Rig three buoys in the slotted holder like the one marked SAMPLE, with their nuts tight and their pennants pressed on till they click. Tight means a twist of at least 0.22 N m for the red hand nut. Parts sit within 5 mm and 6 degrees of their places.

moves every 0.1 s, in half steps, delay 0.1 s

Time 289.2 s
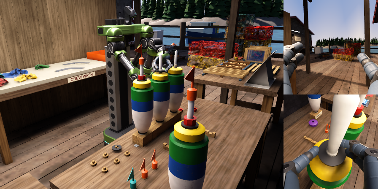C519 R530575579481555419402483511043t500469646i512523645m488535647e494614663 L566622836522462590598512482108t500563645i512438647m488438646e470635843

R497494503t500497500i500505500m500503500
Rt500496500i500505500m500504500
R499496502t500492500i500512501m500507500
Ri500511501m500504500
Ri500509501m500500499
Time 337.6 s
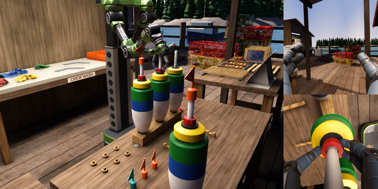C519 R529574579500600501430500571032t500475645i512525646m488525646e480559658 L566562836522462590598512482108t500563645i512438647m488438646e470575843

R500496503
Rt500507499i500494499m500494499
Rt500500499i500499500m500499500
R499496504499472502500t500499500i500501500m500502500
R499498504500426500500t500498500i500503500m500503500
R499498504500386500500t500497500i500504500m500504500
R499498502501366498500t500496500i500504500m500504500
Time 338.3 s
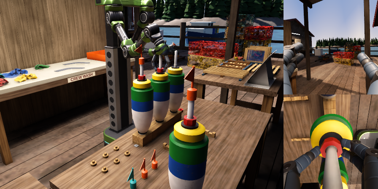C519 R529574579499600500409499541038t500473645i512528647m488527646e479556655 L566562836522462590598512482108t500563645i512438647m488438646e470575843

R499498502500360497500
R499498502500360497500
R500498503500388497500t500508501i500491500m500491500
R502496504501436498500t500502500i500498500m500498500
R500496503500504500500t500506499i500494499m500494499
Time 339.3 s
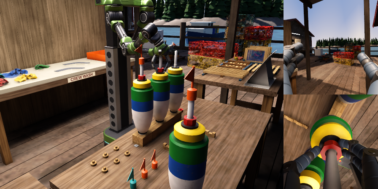C519 R529574579499600501404499528036t500473646i512524647m488527647e478555653 L566562836522462590598512482108t500563645i512438647m488438646e470575843

R502498501498612499500t500506498i500496499m500495499
R502498501497564500500t500497501i500500501m500502501
R500498503499498502500t500495501i500502501m500503501
R497498503499432502500t500494501i500503501m500505501
R497498503500386500500t500494500i500504500m500505500
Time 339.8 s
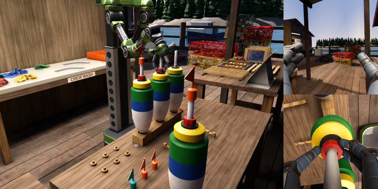C519 R530574579499600500419499558038t500471646i512525647m488528647e479558657 L566562836522462590598512482108t500563645i512438647m488438646e470575843

R499498502500366500500i500507500m500503500
R500498503501362498500t500498500
R500498503501360498500
R499498504500386497500t500509500i500494500m500490500
R500498503500436497500t500504500i500498500m500498500
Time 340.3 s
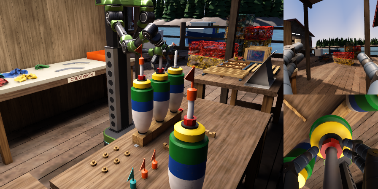C519 R529574579499600500408499460044t500469646i512530647m488530647e479545647 L566562836522462590598512482108t500563645i512438647m488438646e470575843

R500498503500504497500t500505499i500494499m500495499
R499498502500570500500t500509497i500491497m500492497
R499498502500614500500t500515495i500487496m500487496
R500498503500634500500t500511497i500490498m500491498
R500498503498638499500t500512497i500490498m500492498
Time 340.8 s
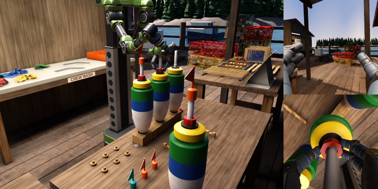C519 R529574579499600501400499507032t500475644i512525646m488524646e478552651 L566562836522462590598512482108t500563645i512438647m488438646e470575843

R500498503498640499500i500489498m500491498
R500498503498612499500t500506498i500495499m500496499
R502498501498564499500t500500499i500500499m500500499
R500498503500498500500t500498500i500502500m500502500
R499498502500432500500t500497500i500503500m500503500
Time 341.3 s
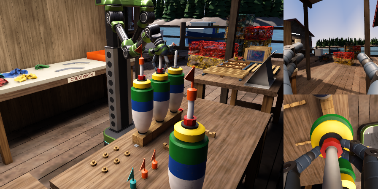C519 R530574579500600500427500568035t500474644i512526646m488525646e480559658 L566562836522462590598512482108t500563645i512438647m488438646e470575843

R497498503500386500500t500496500i500504500m500504500
R499500502498366499500
R500500503498360499500m500503500
R500498503501360498500t500498500m500502500
R502498504501388498500t500507501i500492500m500492501
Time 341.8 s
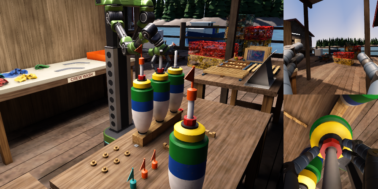C519 R529574579499600500403499477043t500470644i512530646m488529646e479548649 L566562836522462590598512482108t500563645i512438647m488438646e470575843

R500498503501436498500t500500501i500499500m500500501
R500498503501502498500t500505499i500496499m500496499
R499498502500568500500t500504500i500496500m500501500
R499500502500614500500
R497500503498634499500t500499500i500501500m500499500
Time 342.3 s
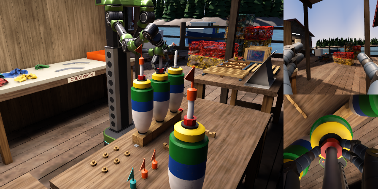C519 R529574579499600500401499485035t500474645i512525646m488527647e478549649 L566562836522462590598512482108t500563645i512438647m488438646e470575843

R500500503498640499500t500504498i500498499m500494498
R500500503498642499500t500510496i500493498m500489497
R502500501498616499500t500514495i500489497m500489497
R500498500497568500500t500513496
R500498500497528500500t500513496i500489497m500491498
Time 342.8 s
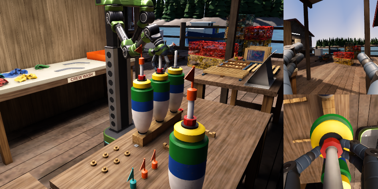C519 R530574579500600501428500570032t500475644i512525646m488524646e480559658 L566562836522462590598512482108t500563645i512438647m488438646e470575843

Rt500511498i500491498m500493499
Rt500512497i500489497m500492498
Rt500513496m500491498
R500498503500498500500t500506498i500494499m500495499
Rt500500499i500499500m500499500
R497498503500472500500t500498500i500501500m500502500
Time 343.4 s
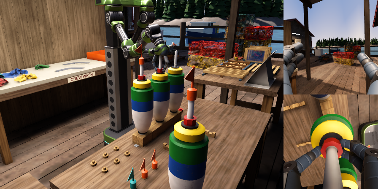C519 R530574579500600501430500571033t500475645i512525646m488524646e480559658 L566562836522462590598512482108t500563645i512438647m488438646e470575843

R497500503500426500500t500497500i500503500m500503500
R497500503500386500500t500497500i500504500m500504500
R500500503498366499500t500497500
R500500503500360497500m500502500
R500500503500360497500
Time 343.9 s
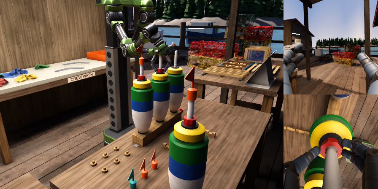C519 R529574579499600500400499510041t500471644i512529646m488528646e478551651 L566562836522462590598512482108t500563645i512438647m488438646e470575843

R500498503500388497500t500507501i500492500m500492500
R500498503500436497500t500501501i500499500m500499500
R500500503500502500500t500505499i500495499m500496499
R499500502500568500500t500510497i500493498m500492498
R499500502500614500500t500514495i500490497m500489497
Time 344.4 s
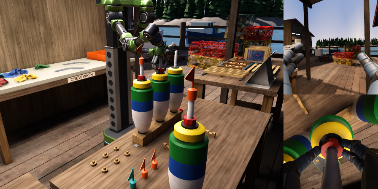C519 R530574579500600500409500458035t500474645i512526646m488526646e479546647 L566562836522462590598512482108t500563645i512438647m488438646e470575843

R499500502500636500500
R500500503500642500500t500513496i500490498m500488497
R502500501498644499500
R502500501498616499500t500506499i500495499m500494499
R500498500497568497500t500499500i500500499m500501500
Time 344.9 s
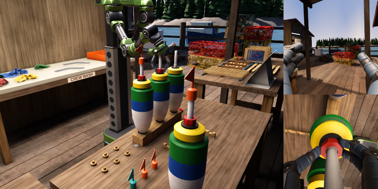C519 R529574579500600501417499556032t500475644i512524646m488525646e480558657 L566562836522462590598512482108t500563645i512438647m488438646e470575843

R500500500498500499500t500499500i500502500m500502500
R499500502498434499500t500497500i500503500m500503500
R499500502500388500500t500497500i500503500m500503500
R500500503500366500500i500503500
R500500503498360499500
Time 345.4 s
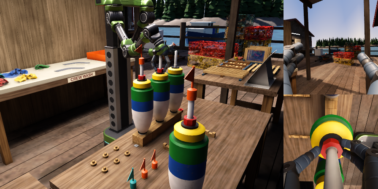C519 R529574579499600501405499531039t500472645i512528646m488528646e478554653 L566562836522462590598512482108t500563645i512438647m488438646e470575843

R500500503500360497500t500498500i500502500m500502500
R500500503500386497500t500507501i500492501m500492500
Rt500500501i500499500m500499500
R500500503501502498500t500505499i500496499m500495499
R499500502500568500500t500510497i500493498m500492498
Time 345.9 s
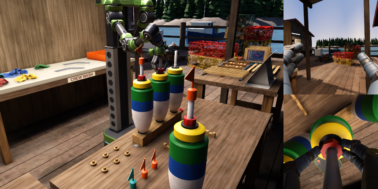C519 R530574579500600500412500452037t500473645i512526647m488527646e479544646 L566562836522462590598512482108t500563645i512438647m488438646e470575843

R499502502500614500500t500514495i500490497m500489497
R499500502500634500500
R499500502498640499500t500514496i500489498m500490498
R499500502498642499500
R502500501497616497500
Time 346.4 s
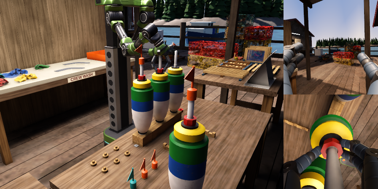C519 R529574579499600501407499537032t500475644i512525646m488525646e479557655 L566562836522462590598512482108t500563645i512438647m488438646e470575843

R502500501497570497500i500489497
hold
hold
hold
hold
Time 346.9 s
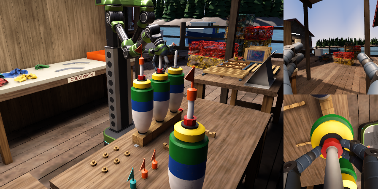C519 R529574579500600500430500571032t500476644i512525646m488525646e480559658 L566562836522462590598512482108t500563645i512438647m488438646e470575843

R500500503500500500500t500509497i500491498m500492498
R502500504500490500500t500503499i500497499m500497499
R502500504500450500500t500499500i500501500m500501500
R499500504498404499500t500498500i500502500m500502500
R497502503498374499500t500497500i500503500m500504500
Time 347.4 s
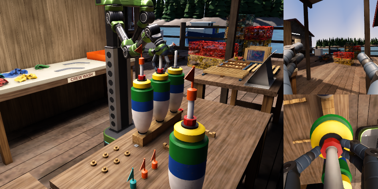C519 R530574580499600501414499550036t500473645i512527646m488526646e479557656 L566562836522462590598512482108t500563645i512438647m488438646e470575843

R496502502500362497500t500497500i500504500m500504500
R497502500500360497500t500497500m500504500
R499500502500368497500t500498501i500496500m500496500
R500500503501410498500i500493500m500493500
R500500503501464498500t500505499i500496499m500496499
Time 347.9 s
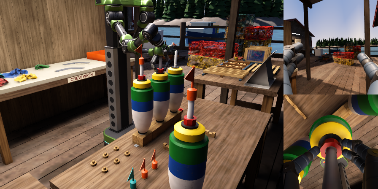C519 R529574579500600500410500456040t500470645i512526646m488526646e479544647 L566562836522462590598512482108t500563645i512438647m488438646e470575843

R500502503500538500500t500503500i500498500m500501500
R500502503500594500500t500507500i500501500m500501500
R500502503500628500500t500507499i500494499m500493499
R500502503498634499500t500515495i500486496m500486497
R502502501498612499500t500520492i500480494m500481495
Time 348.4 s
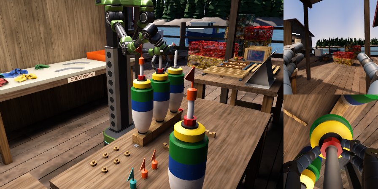C519 R529574579499600501401499517032t500475645i512525646m488523646e478554653 L566562836522462590598512482108t500563645i512438647m488438646e470575843

R502502501497580497500m500484495
R502500501498546499500t500521492i500479494m500483495
hold
hold
Rm500484495
